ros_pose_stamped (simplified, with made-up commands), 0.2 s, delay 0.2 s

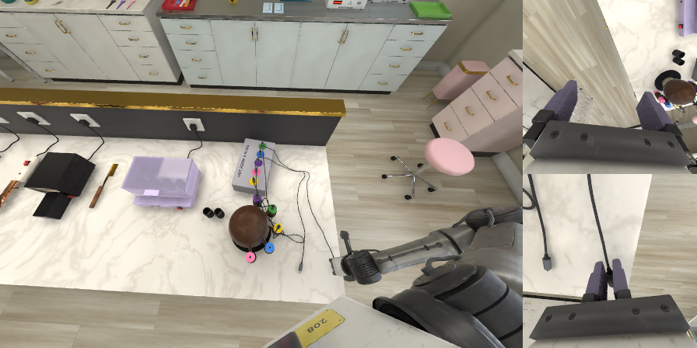R 73 -285 51, 7 6 -100, -29 -95 -8, 13. L 300 470 480, 0 0 -100, 42 -91 0, 94. Base. Head -26 64. Camera 216 -27 821, 40 -19 -90, -44 -90 0
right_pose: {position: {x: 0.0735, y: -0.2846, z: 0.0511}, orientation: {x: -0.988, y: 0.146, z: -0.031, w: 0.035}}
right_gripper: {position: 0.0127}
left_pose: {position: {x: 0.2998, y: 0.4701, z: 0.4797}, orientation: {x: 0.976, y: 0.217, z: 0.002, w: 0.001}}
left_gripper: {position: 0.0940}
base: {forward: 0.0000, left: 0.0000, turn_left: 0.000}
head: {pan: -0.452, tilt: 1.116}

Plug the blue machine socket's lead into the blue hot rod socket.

right_pose: {position: {x: 0.1154, y: -0.2318, z: 0.1075}, orientation: {x: -0.962, y: 0.030, z: -0.228, w: 0.149}}
right_gripper: {position: 0.0000}
left_pose: {position: {x: 0.2997, y: 0.4701, z: 0.4797}, orientation: {x: 0.976, y: 0.217, z: 0.001, w: 0.000}}
base: {forward: -0.0001, left: -0.0001, turn_left: 0.000}
